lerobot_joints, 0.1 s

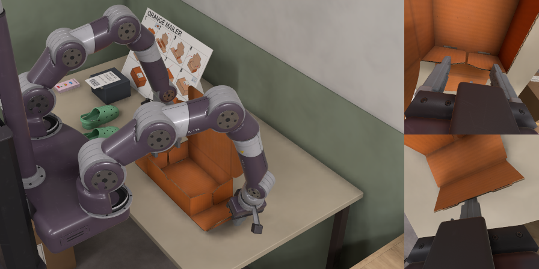R joints 23 55 13 96 44 32 -141, 429 -259 56, 2 40 -92, 97 -22 -7, 0. L joints -11 43 21 97 0 19 -80, 436 117 83, -1 0 -100, -100 2 1, 76. Torso joints 794. Base. Camera -444 -1255 1349, 48 64 -60, 80 -60 0
{"right_j1.pos": 23.4, "right_j2.pos": 55.2, "right_j3.pos": 13.5, "right_j4.pos": 95.8, "right_j5.pos": 44.5, "right_j6.pos": 32.2, "right_j7.pos": -141.4, "right_grip.pos": 0, "left_j1.pos": -10.7, "left_j2.pos": 43.3, "left_j3.pos": 20.7, "left_j4.pos": 97.3, "left_j5.pos": -0.1, "left_j6.pos": 19.5, "left_j7.pos": -80.4, "left_grip.pos": 81, "t1.pos": 793.9, "forward.pos": 0.0, "left.pos": 0.0, "turn_left.pos": 0.0}

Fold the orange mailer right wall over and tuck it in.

{"right_j1.pos": 23.3, "right_j2.pos": 55.3, "right_j3.pos": 13.3, "right_j4.pos": 95.7, "right_j5.pos": 44.3, "right_j6.pos": 32.3, "right_j7.pos": -141.0, "right_grip.pos": 0, "left_j1.pos": -10.7, "left_j2.pos": 44.1, "left_j3.pos": 21.6, "left_j4.pos": 97.3, "left_j5.pos": -0.1, "left_j6.pos": 16.8, "left_j7.pos": -80.0, "left_grip.pos": 80, "t1.pos": 793.0, "forward.pos": 0.0, "left.pos": 0.0, "turn_left.pos": 0.0}
